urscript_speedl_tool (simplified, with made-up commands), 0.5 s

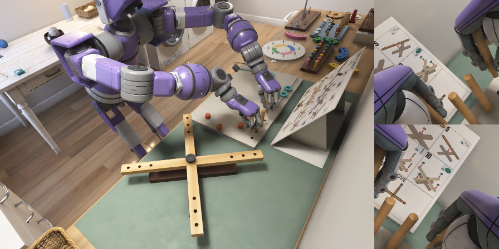R 176 641 628, 18 98 -13, 79 -22 -58, 8, tips 15 36 125, 24 57 125, 6 59 126, -10 41 61. L 260 636 724, 9 98 -19, -45 21 87, 9, tips 15 -33 124, 23 -56 126, 6 -56 126, -10 -41 61. Base. Camera 736, -7 70 71, 99 10 0

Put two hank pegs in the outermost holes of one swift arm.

right: speedl(in_tool([-0.180, -0.105, -0.066, 0.02, 0.08, -0.37]), a=5)
right: rq_move(255)
right: set_thumb([0.000, 0.000, 0.000])
right: set_index([0.000, 0.000, 0.000])
right: set_middle([0.000, 0.000, 0.000])
right: set_ring([0.000, 0.000, 0.000])
left: speedl(in_tool([0.104, -0.114, -0.092, -0.01, -0.02, -0.06]), a=5)
left: rq_move(255)
left: set_thumb([-0.003, 0.001, 0.000])
left: set_index([0.000, 0.000, 0.000])
left: set_middle([0.000, 0.000, 0.000])
left: set_ring([0.000, 0.000, -0.002])
set_base([0.000, 0.000, 0.000])
